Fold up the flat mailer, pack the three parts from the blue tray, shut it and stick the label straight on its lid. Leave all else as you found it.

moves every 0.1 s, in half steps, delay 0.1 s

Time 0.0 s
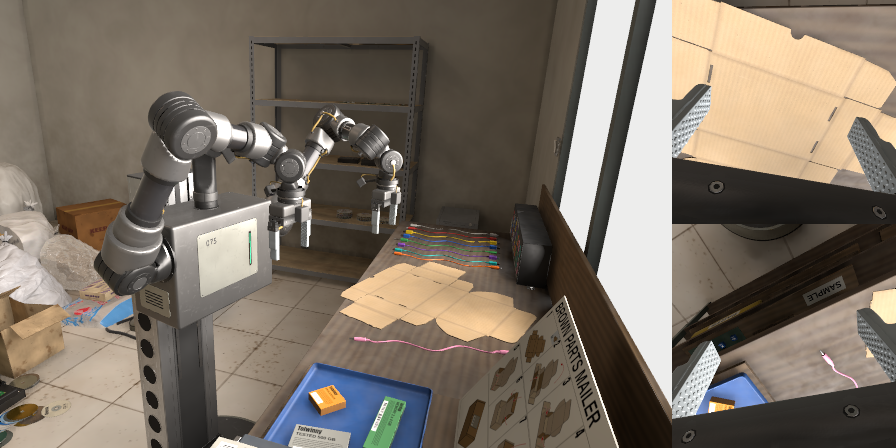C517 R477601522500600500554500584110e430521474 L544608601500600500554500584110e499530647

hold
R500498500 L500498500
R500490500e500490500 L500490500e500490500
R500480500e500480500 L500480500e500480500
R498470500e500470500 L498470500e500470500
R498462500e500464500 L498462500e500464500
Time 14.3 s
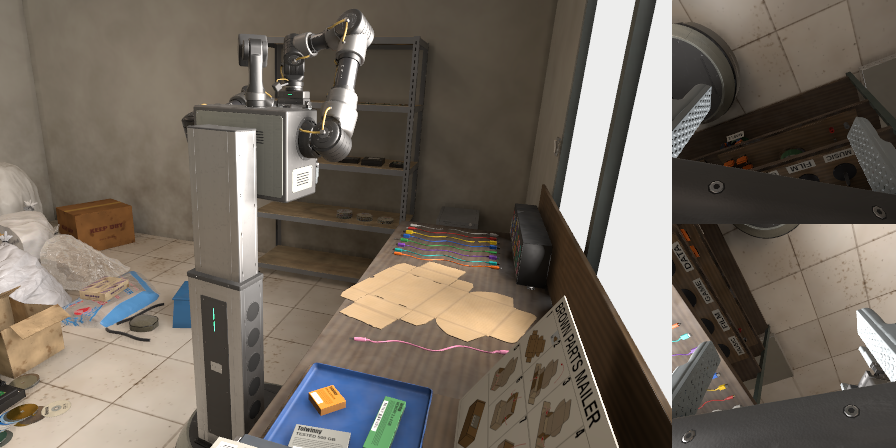C517 R463538684500600500411500546110e515457641 L469607759499600500581501558110e414517743

hold
hold
hold
hold
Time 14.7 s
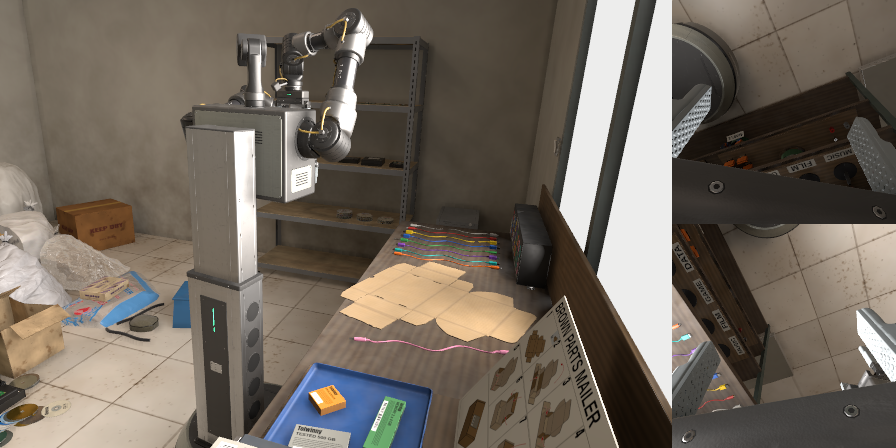C517 R463538683500600500411500546110e515457641 L469607759500600500581500558110e413517743

hold
hold
hold
hold
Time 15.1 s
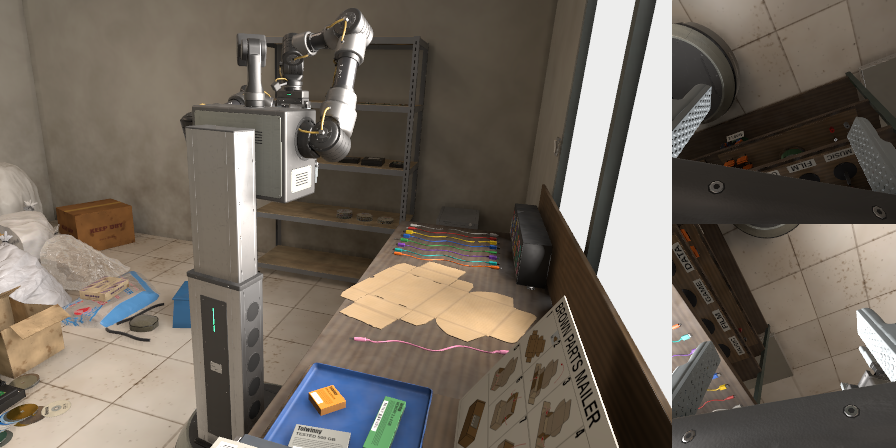C517 R463538683500600500411500546110e515457641 L469606758500600500581500558110e413517743

B500500496
B500500489
B500500481
B501500473
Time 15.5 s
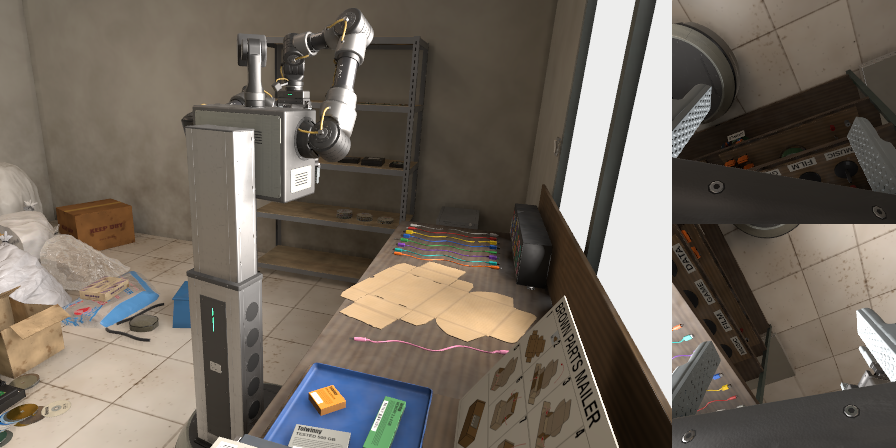C517 R464538683500600500412500548110e515457640 L472607758500600500582500557110e415517743

B501500466
L504500499 B500500459
B500500453
B501500446
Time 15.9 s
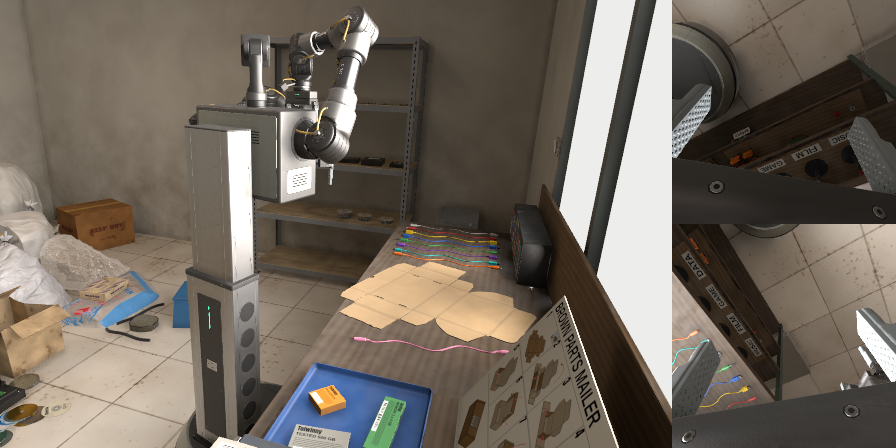C517 R472538679500600500418500557110e518457632 L488607753500600500588500548110e428517744

R501498496 B501500440
L502500498 B501500435
R504500498 B501500431
L502500498 B501500426
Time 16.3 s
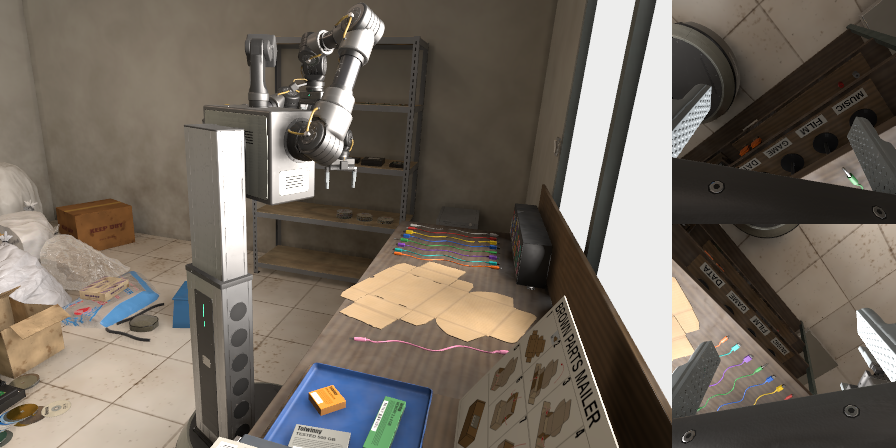C517 R485538671500600500430500571110e520457617 L514607741500600500595500531110e452517743

B501500422
B501500421
B501500419
R498500499 B501500416
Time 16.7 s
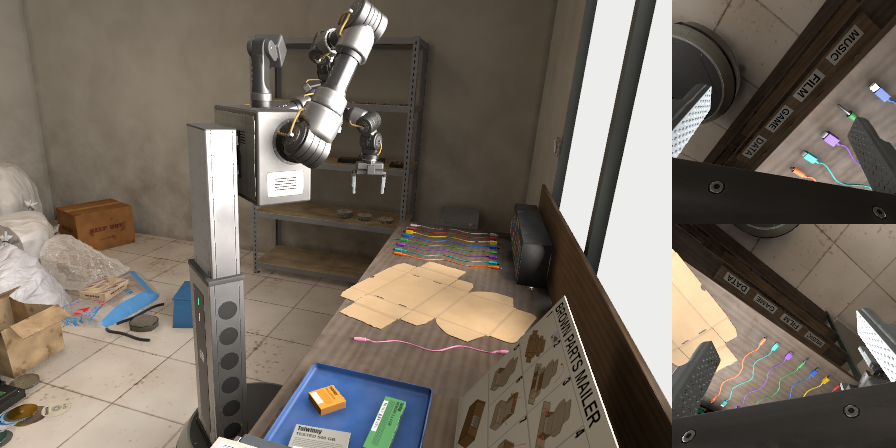C517 R498538657500600500449500586110e520457597 L542607718500600500600500508110e483517735

B501500415
B501500416
B501500417
B501500418
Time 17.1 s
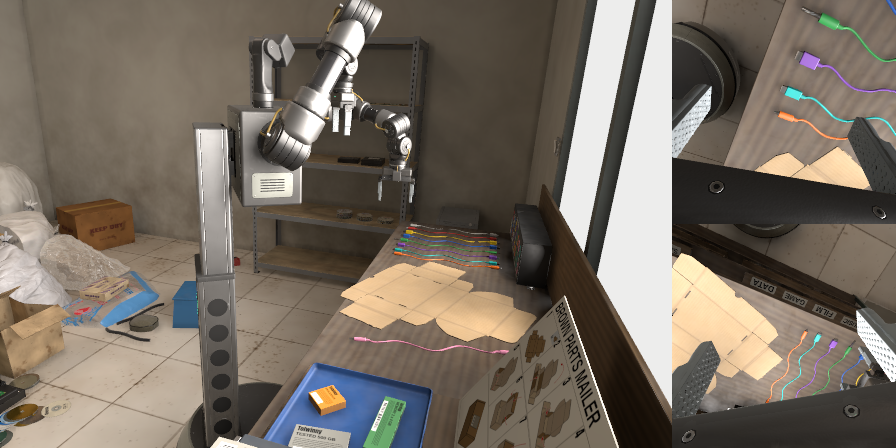C517 R508538640500600500472500596110e514457576 L567607688500600500598501482110e513517719

B501500421
B501500424
B501500428
B501500432
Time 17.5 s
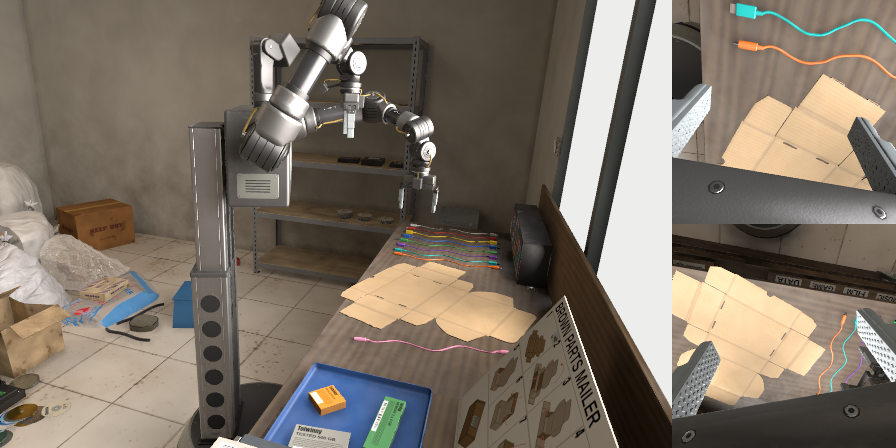C517 R513538622500600500495500600110e504457558 L581607655500600500591501459110e537517697

B501500437
B501500443
B501500449
B501500454
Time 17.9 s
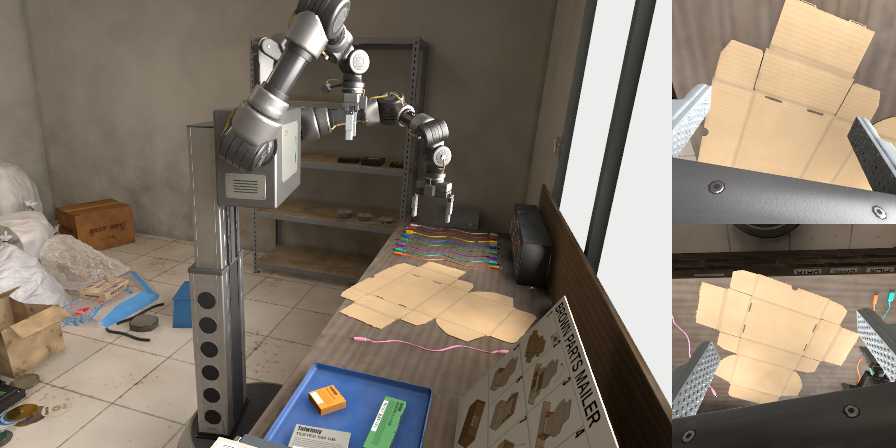C517 R514538607500600500514500599110e493457545 L587607627500600501582501443110e552517676

L500500503 B500500461
B500500469
B500500477
R500500504 L498498503 B501500484
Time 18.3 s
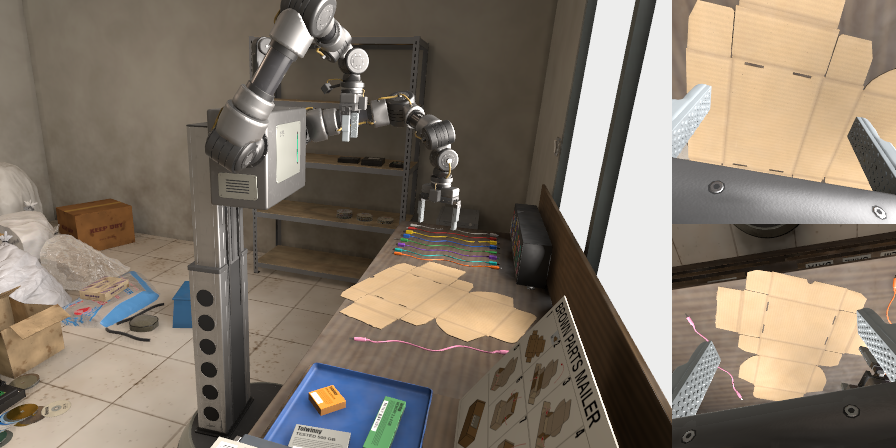C517 R513538598500600500525500597110e485457539 L588607610500600501576500435110e559517661

L500500504 B500500491
L501500503
hold
hold
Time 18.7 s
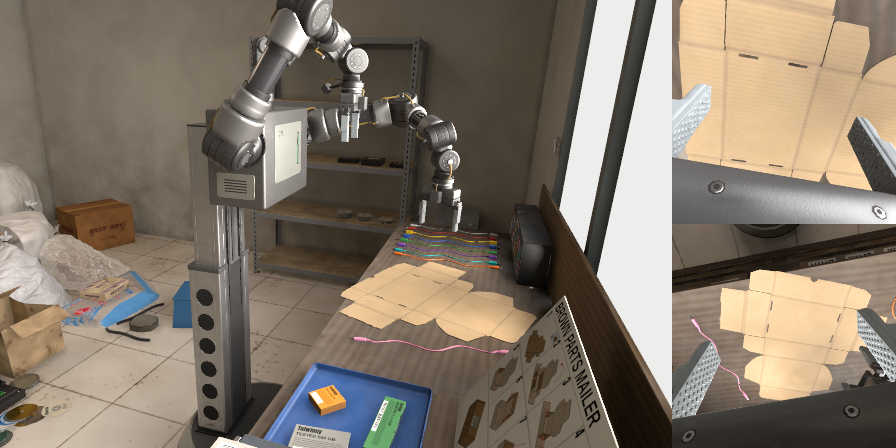C517 R513538597500600500527500596110e482457537 L588607607500600500574500433110e561517658

hold
hold
E498500
E483502
E456505
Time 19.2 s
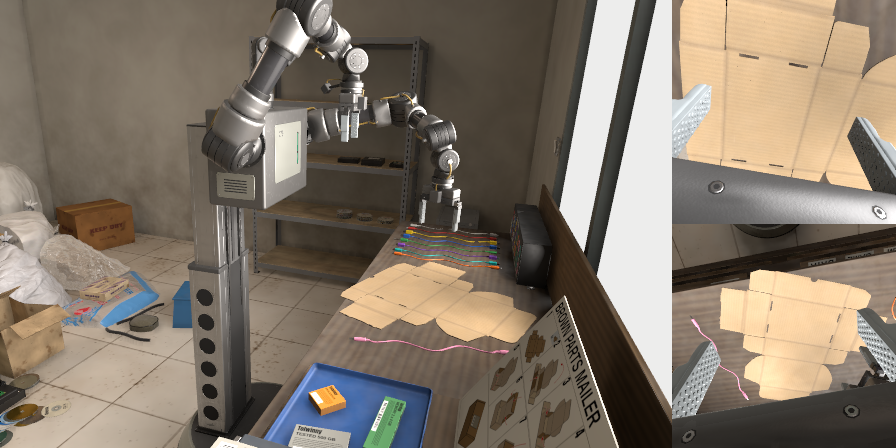C517 R513538597500600500527500596110e483457538 L588607607500600500574500433110e561517658

E422508
E391511
E370513
E361514
